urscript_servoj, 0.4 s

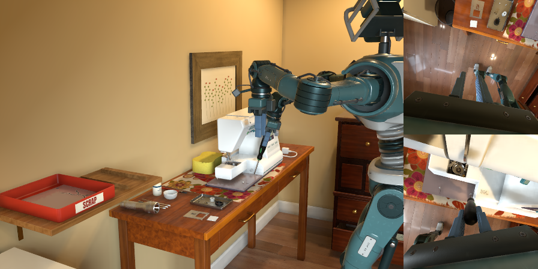R joints 83 35 -98 98 -115 73 -139, 522 -143 946, 30 -4 -95, 43 -89 17, 25. L joints 92 77 -80 123 97 -99 46, 358 328 1095, 1 0 -100, 1 -100 0, 24. Torso joints 469. Base. Camera -138 1598 1382, 48 -85 -21, -87 -49 -2
servoj([1.4434, 0.6120, -1.7190, 1.7077, -2.0141, 1.2738, -2.4218]) # right
rq_move(196) # right
servoj([1.6031, 1.3480, -1.3965, 2.1388, 1.6878, -1.7327, 0.8075]) # left
rq_move(199) # left
set_torso([0.469])
set_base([0.000, 0.000, 0.0000])

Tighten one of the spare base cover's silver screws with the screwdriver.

servoj([1.3656, 0.6242, -1.6207, 1.7054, -2.0569, 1.3222, -1.5766]) # right
rq_move(254) # right
servoj([1.6037, 1.3463, -1.3962, 2.1371, 1.6883, -1.7339, 0.8077]) # left
rq_move(198) # left
set_base([0.000, 0.000, -0.0001])
